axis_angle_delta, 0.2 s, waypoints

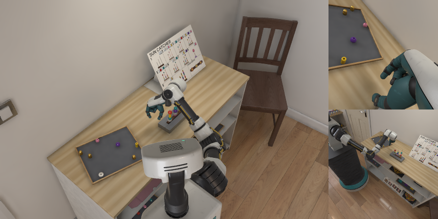R 527 -404 942, -7 11 -99, 87 50 0, 19, tips 15 23 124, 15 70 126, 6 44 74, -10 40 66, -21 40 60. Base. Camera -227 303 2063, 48 -50 -72, -72 -70 0

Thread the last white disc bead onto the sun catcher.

position: -0.1 5.8 -1.4; rotation: 0.06 0.06 1.00 6.5; gripper: 1.9; thumb: 0.0 0.0 0.0; index: 0.0 0.0 0.0; middle: 0.0 0.0 0.0; ring: 0.0 0.0 0.0; little: 0.0 0.0 0.0
base: 0.0 0.0 0.0
